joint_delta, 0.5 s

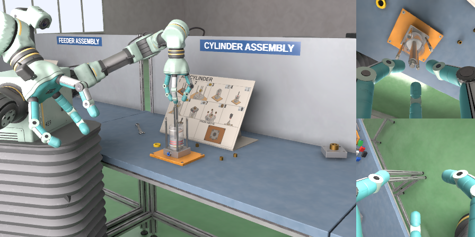R joints 151 82 -112 115 -130 109 4, 445 -481 308, 65 -11 -75, -74 13 -66, 86, tips 0 -51 147, 45 25 147, -45 25 147. L joints 117 40 -95 95 -112 125 45, 483 215 230, 0 0 -100, 85 53 0, 36, tips 0 26 147, 23 -13 146, -23 -13 147. Torso joints 247. Base. Camera 804 -1148 504, -22 94 -24, 97 22 -2

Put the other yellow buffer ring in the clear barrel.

R500499500500500500501501t500499500i500500500m499500500 L494631505655493494555507t500504500i503498500m497498500 B500500500
